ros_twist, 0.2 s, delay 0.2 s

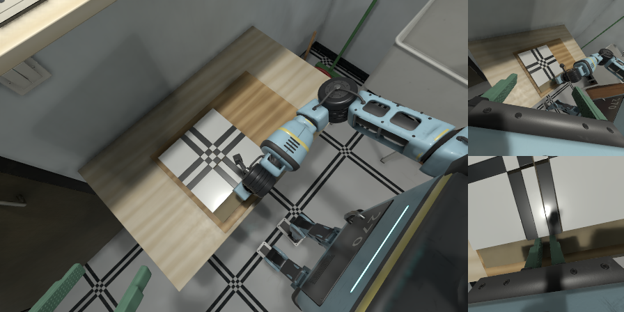R 378 6 38, 21 0 -98, -1 -100 0, 16. L 389 314 456, 38 -64 -67, -70 -67 25, 110. Base. Camera 294 136 806, 23 -23 -95, -73 -68 -1

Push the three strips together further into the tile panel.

right_twist: {linear: {x: 0.006, y: -0.001, z: 0.001}, angular: {x: 0.00, y: 0.00, z: 0.00}}
right_gripper: {position: 0.016}
left_twist: {linear: {x: 0.000, y: 0.000, z: 0.000}, angular: {x: 0.00, y: 0.00, z: 0.00}}
left_gripper: {position: 0.110}
cmd_vel: {linear: {x: 0.000, y: 0.000}, angular: {z: 0.00}}
